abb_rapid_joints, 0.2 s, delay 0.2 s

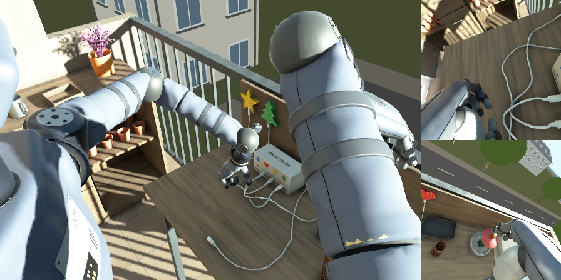R joints 104 15 -69 92 -112 105 -110, 537 0 1301, 0 0 -100, 100 0 0, 96, tips 15 -12 123, 21 106 124, 4 106 125, -13 107 122, -28 104 102. L joints 75 60 -108 87 -103 75 -7, 478 425 847, 30 -18 -94, 71 -62 34, 8, tips 17 -30 106, 18 -64 108, 6 -43 73, -10 -40 64, -21 -39 57. Torso joints 779. Base. Camera 276 -327 1638, 12 79 -61, 98 -21 -7
T_ROB_R: MoveAbsJ [104.1,15.0,-68.5,92.4,-112.1,105.1,-109.8], vmax, fine, tool0;
T_ROB_R: g_MoveTo 96.0;
T_ROB_R: Set_thumb [15.0,-12.0,123.1];
T_ROB_R: Set_index [21.1,105.6,124.2];
T_ROB_R: Set_middle [4.0,106.3,125.3];
T_ROB_R: Set_ring [-12.5,106.7,121.6];
T_ROB_R: Set_little [-28.1,104.4,102.2];
T_ROB_L: MoveAbsJ [75.3,59.6,-108.2,86.7,-102.7,75.4,-7.0], vmax, fine, tool0;
T_ROB_L: g_MoveTo 8.4;
T_ROB_L: Set_thumb [17.4,-30.1,105.9];
T_ROB_L: Set_index [18.1,-63.7,107.9];
T_ROB_L: Set_middle [5.9,-43.4,72.8];
T_ROB_L: Set_ring [-9.6,-40.2,64.1];
T_ROB_L: Set_little [-21.3,-39.0,56.9];
Set_torso [778.7];
Set_base [0.0,0.0,0.0];

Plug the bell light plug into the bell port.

T_ROB_R: MoveAbsJ [104.3,15.0,-68.5,92.3,-112.1,105.1,-109.8], vmax, fine, tool0;
T_ROB_L: MoveAbsJ [71.7,53.8,-105.9,90.3,-87.0,84.5,34.8], vmax, fine, tool0;
T_ROB_L: g_MoveTo 8.3;
T_ROB_L: Set_thumb [17.4,-30.5,105.5];
T_ROB_L: Set_index [18.1,-63.5,108.0];
T_ROB_L: Set_middle [6.1,-43.4,73.7];
T_ROB_L: Set_ring [-9.6,-40.2,65.7];
T_ROB_L: Set_little [-21.3,-38.9,58.6];
Set_torso [777.5];
